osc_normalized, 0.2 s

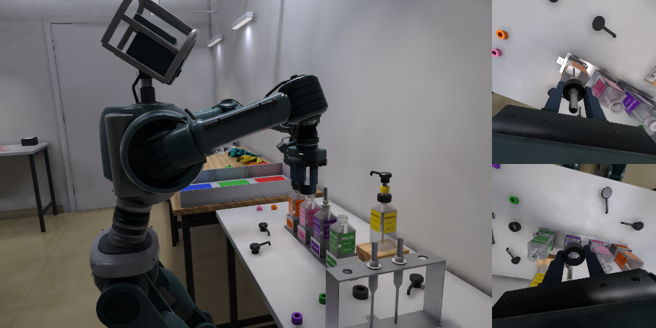R 458 -60 223, 0 1 -100, -41 91 1, 37. L 523 154 173, 0 1 -100, 23 -97 -1, 37. Base. Camera 20 -1010 524, 25 94 -21, 96 -27 -4

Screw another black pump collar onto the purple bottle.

[0.219, 0.011, 0.154, -0.004, 0.004, 0.149, 0.99, 0.001, -0.005, 0.004, 0.007, 0.008, -0.702, 1.00, 0.000, 0.000, 0.000]
